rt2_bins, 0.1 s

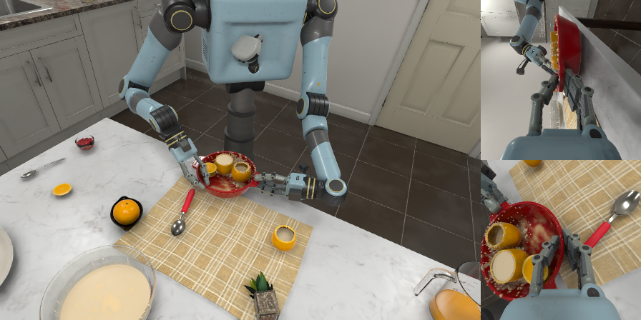R 407 -239 810, 58 40 -71, 34 -91 -25, 6. L 435 -76 821, -51 -85 -12, 6 11 -99, 10. Camera 1028 -346 1454, -72 25 -65, 27 96 7

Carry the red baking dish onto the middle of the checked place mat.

0 131 128 129 128 127 130 255 130 128 128 128 127 129 255
